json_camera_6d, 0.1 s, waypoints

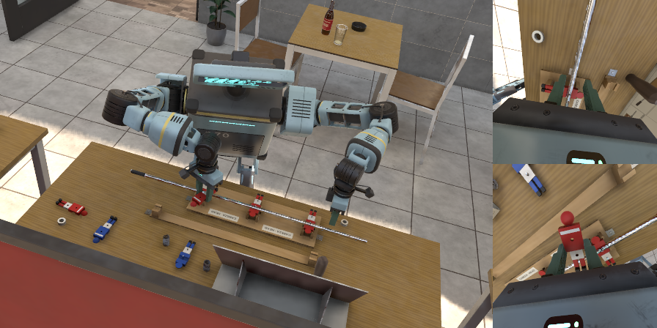R -143 104 1639, -11 75 65, -76 -49 43, 33. L 294 181 1635, -12 75 65, -29 60 -75, 34. Base. Camera 1274, 12 -75 -65
{"right": {"position": [-0.143, 0.104, 1.639], "rotation": [-0.641, 0.441, -0.628, -0.759, -0.486, 0.434], "gripper": 0.033}, "left": {"position": [0.294, 0.181, 1.635], "rotation": [0.950, 0.278, -0.145, -0.289, 0.595, -0.750], "gripper": 0.034}, "base": [0.000, 0.000, 0.000]}

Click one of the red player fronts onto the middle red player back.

{"right": {"position": [-0.039, 0.100, 1.671], "rotation": [-0.449, 0.541, -0.711, -0.887, -0.364, 0.283], "gripper": 0.000}, "left": {"position": [0.294, 0.181, 1.635], "rotation": [0.952, 0.270, -0.143, -0.283, 0.603, -0.746], "gripper": 0.034}, "base": [0.000, 0.000, 0.000]}
